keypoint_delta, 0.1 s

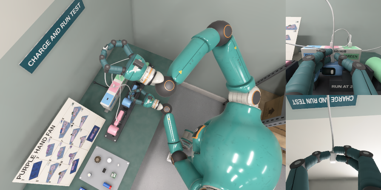R -120 405 303, -86 -31 41, -43 0 -90, 8, tips 0 -15 129, 12 8 130, -12 12 130. L -61 905 346, -90 -7 42, 42 4 91, 3, tips 0 10 145, 12 -9 147, -12 -12 146. Base. Camera 1012, 1 94 35, 100 -1 0

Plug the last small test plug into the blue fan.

R498501501496501493503501508t500509495i500494497m500492496 L494514499498506494502507502t500471483i500523488m500522490 B500500500
